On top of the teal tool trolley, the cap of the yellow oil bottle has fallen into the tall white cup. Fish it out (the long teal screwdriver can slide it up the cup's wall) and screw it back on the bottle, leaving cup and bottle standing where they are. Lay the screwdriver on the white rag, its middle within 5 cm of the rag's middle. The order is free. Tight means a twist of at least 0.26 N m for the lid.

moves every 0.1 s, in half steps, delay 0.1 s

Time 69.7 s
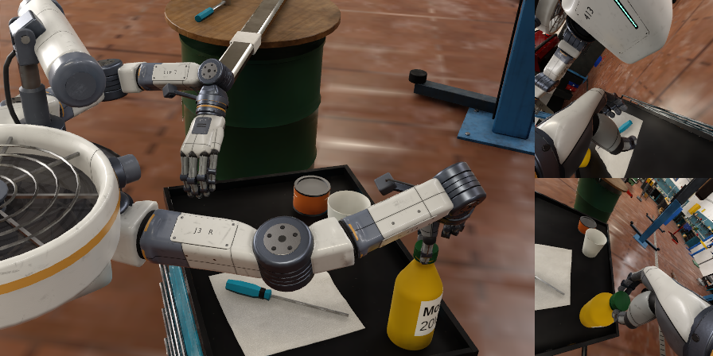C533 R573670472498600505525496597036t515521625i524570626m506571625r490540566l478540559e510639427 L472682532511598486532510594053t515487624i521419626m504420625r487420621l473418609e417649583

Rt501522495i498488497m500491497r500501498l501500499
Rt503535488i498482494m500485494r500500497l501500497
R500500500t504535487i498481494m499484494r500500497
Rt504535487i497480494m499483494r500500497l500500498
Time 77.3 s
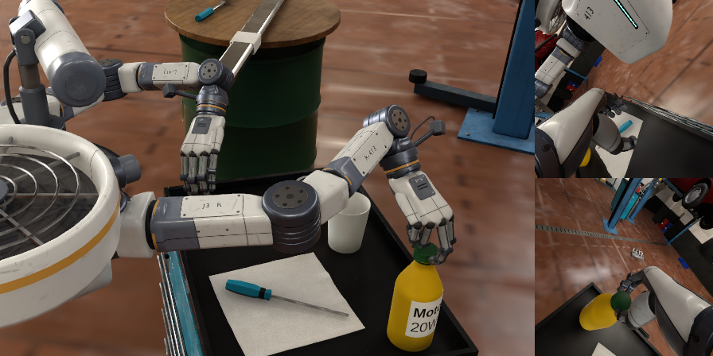C533 R573672472505600499552496415030t512524624i525568626m506571625r490543556l478542551e513636444 L472682532511598486532510594053t515487624i521419626m504420625r487420621l473418609e417649583

Rt503522495i498488497m500489497
Rt501508499i500496499m500496499r500499500
Rt500499500i500501500m500501500
Rt500498500i500503500m499503500
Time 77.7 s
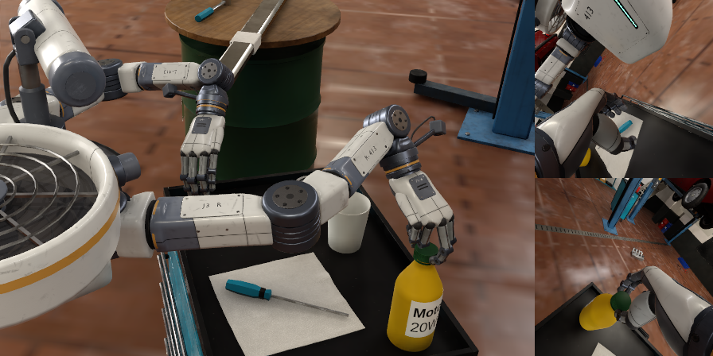C533 R573672472505600499552496415032t512523624i525568626m506571625r490543556l478542551e513636444 L472682532511598486532510594053t515487624i521419626m504420625r487420621l473418609e417648583

Rt500496500i500505500m499505500
Rt502485499i500517499m500517499r500499502l500499504
Rt503485500i499516499m500513500r500498506l500499503
Rt502491500i498510499m501507499r500499505l501498506
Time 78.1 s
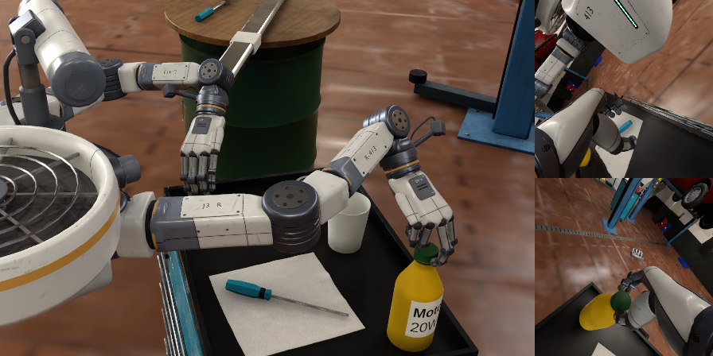C533 R573672472505600498552496415047t512517624i526577626m506579626r490542556l478541552e513636444 L472682532511598486532510594053t515487624i521419626m504420625r487420621l473418609e417649583

Ri499502500l500499503
Rt501501500i499499500m500499500r500500502l500500503
Rr500500502l500500502
Rr500500502
R500498500r500500502
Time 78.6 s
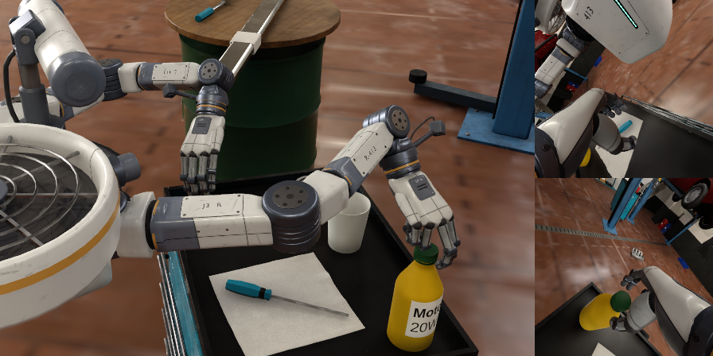C533 R573672472505600498552496415063t515508624i524586625m506586625r490541563l478540558e513636444 L472682532511598486532510594053t515487624i521419626m504420625r487420621l473418609e417649583

R499490501500496500500r500500502l501500501
R497480500500492500500
R493470499500488500500r500500501
R486462498500484500500r500499501
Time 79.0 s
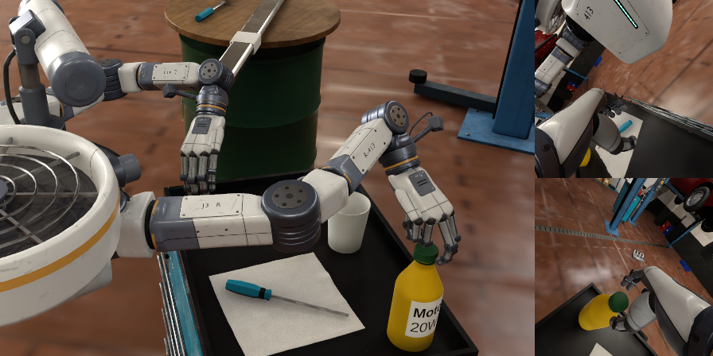C533 R572669472505600498556496417063t515508624i523586625m506586625r490541565l479540559e513635443 L472682532511598486532510594053t515487624i521419626m504420625r487420621l473418609e417649583

R467462494500476500500
R449466490500472500500e487480438
R437470485499470501500e480472431
R433472486500468503500e476474433
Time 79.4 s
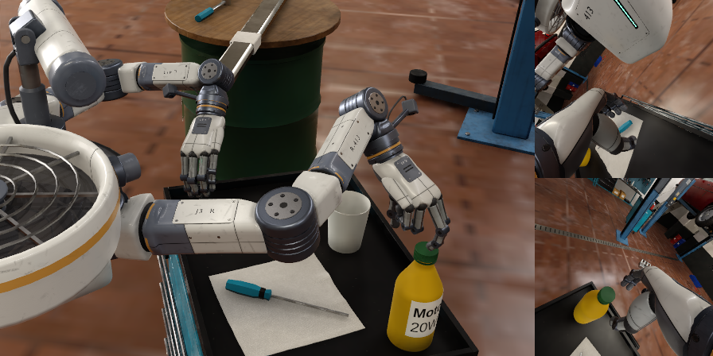C533 R564660470507600499570495429063t515508624i523586625m506586625r490540566l479540559e511632433 L472682532511598485532510594053t515487624i521419626m504420625r487420621l473418609e417649583

R430474486500468503500e473478436
R432474488500470503500e473486441
R445480489500474503500
R462486494500482503500
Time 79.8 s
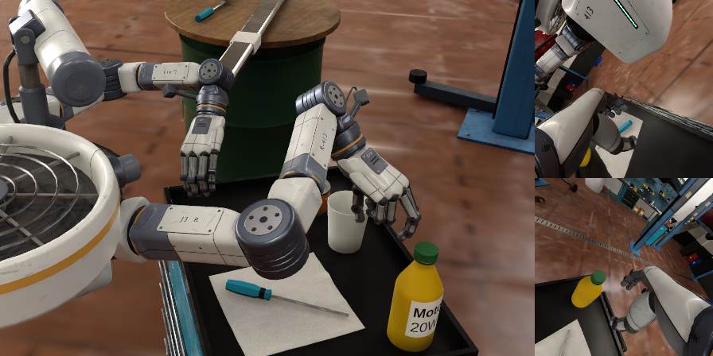C533 R549654467506600501585495447063t515508624i523586625m506586625r490540566l479540559e506627420 L472682532511598485532510594053t515487624i521419626m504420625r487420621l473418609e417649583

R480492498
R494498500499498501500
hold
hold
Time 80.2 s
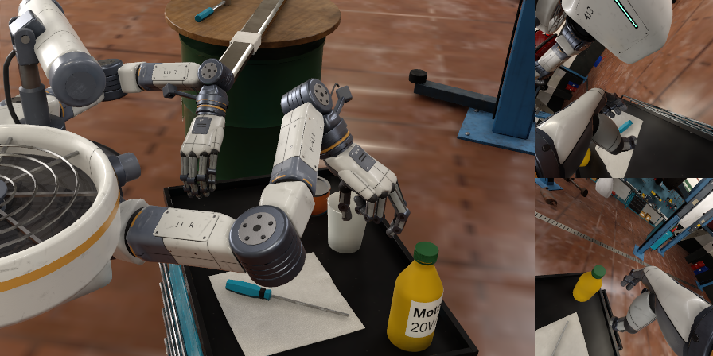C533 R546653467506600501588495452063t515508624i523586625m506586625r490540566l479540559e504627416 L472682532511598486532510594053t515487624i521419626m504420625r487420621l473418609e417649583

hold
R500500500
hold
hold
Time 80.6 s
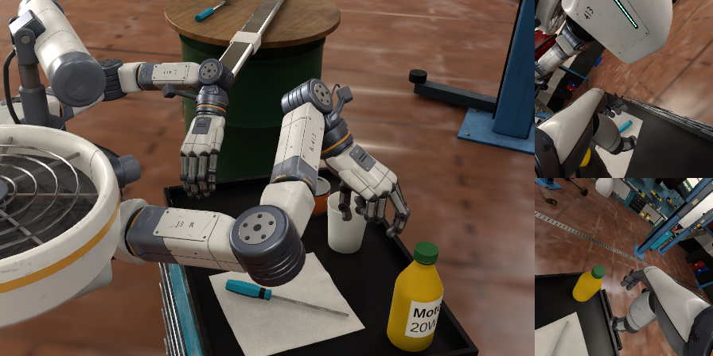C533 R546653467505600500588495452063t515508624i523586625m506586625r490540566l479540559e504627416 L472682532511598486532510594053t515487624i521419626m504420625r487420621l473418609e417649583

hold
hold
hold
hold
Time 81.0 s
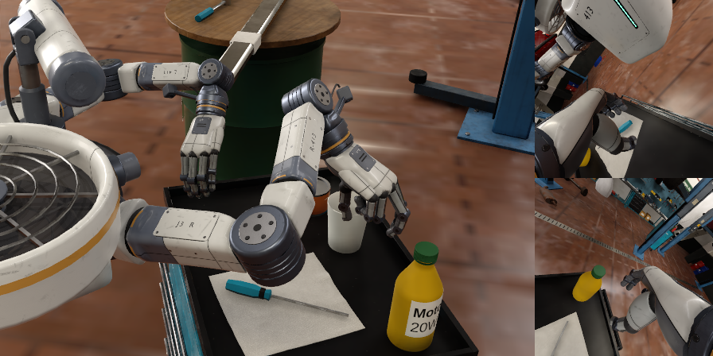C533 R546653467505600500588495452063t515508624i523586625m506586625r490540566l479540559e504627416 L472682532511598486532510594053t515487624i521419626m504420625r487420621l473418609e417649583

done
